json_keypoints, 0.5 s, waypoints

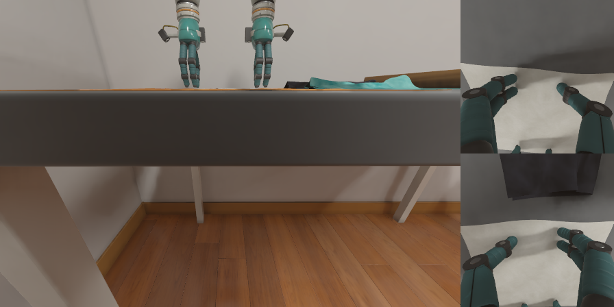R 690 -87 20, -1 -1 -100, -100 0 1, 64, tips 0 -41 145, 12 40 146, -12 40 146. L 692 112 20, -2 -1 -100, 100 -1 -2, 63, tips 0 40 145, 12 -40 146, -12 -40 146. Base. Head 0 23. Camera 176 0 1, 92 0 -39, 0 -100 0
{"right": {"points": [691.2, -85.8, 140.0, 731.5, -86.6, 19.5, 647.6, -86.5, 20.6], "thumb": [0.0, -41.1, 145.3], "index": [11.5, 39.8, 146.4], "middle": [-11.5, 40.0, 146.4]}, "left": {"points": [694.5, 112.7, 139.9, 734.1, 111.3, 19.2, 650.8, 112.2, 20.7], "thumb": [0.0, 40.5, 144.9], "index": [11.5, -40.0, 146.3], "middle": [-11.5, -39.9, 146.4]}, "base": [0.0, 0.0, 0.000], "head": [0.002, 0.400]}

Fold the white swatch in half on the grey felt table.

{"right": {"points": [691.1, -85.9, 135.8, 731.9, -86.8, 15.3, 647.2, -86.6, 16.3], "thumb": [0.0, -41.4, 145.3], "index": [11.5, 40.4, 146.2], "middle": [-11.5, 40.7, 146.6]}, "left": {"points": [694.4, 112.5, 135.4, 734.3, 111.0, 14.7, 650.6, 112.0, 16.1], "thumb": [0.0, 40.7, 145.0], "index": [11.5, -40.4, 146.3], "middle": [-11.5, -40.2, 146.4]}, "base": [0.0, -0.2, 0.000]}
